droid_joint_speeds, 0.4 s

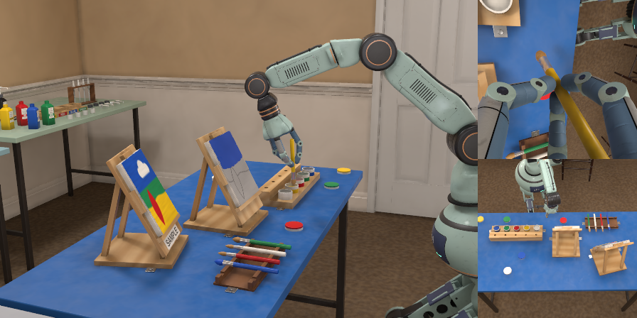R joints 0 31 70 -1 91 -140, 473 -6 173, -40 -2 -92, -70 65 29, 8, tips 0 -11 145, 12 6 146, -10 6 146. Torso joints 177. Base. Camera 427 1634 608, 12 -96 -25, -99 -12 -1

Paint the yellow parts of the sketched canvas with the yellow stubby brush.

[0.67, 0.20, -0.22, 0.44, 0.25, -0.41, 1.00, 0.000, 0.000, 0.000, -0.003, 0.000, 0.000, 0.002, 0.004, -0.001, 0.000, 0.000, 0.000, 0.000]
